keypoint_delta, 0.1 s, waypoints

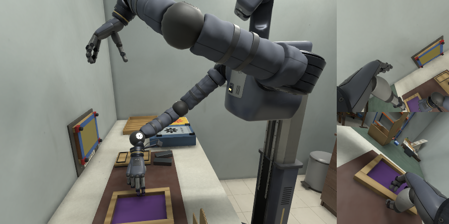R -128 521 615, 1 99 -15, 8 -15 -99, 30, tips 15 23 124, 24 68 126, 6 69 125, -10 40 66, -21 39 59. L -219 -13 669, 0 100 0, 100 0 8, 96, tips 15 12 123, 21 -106 124, 4 -106 125, -13 -107 122, -28 -104 102. Camera 556, -1 28 96, 100 3 0

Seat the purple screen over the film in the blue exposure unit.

R499508500503498490501502512t500506500i500492500m500493500r500500500l499500500 L500500500
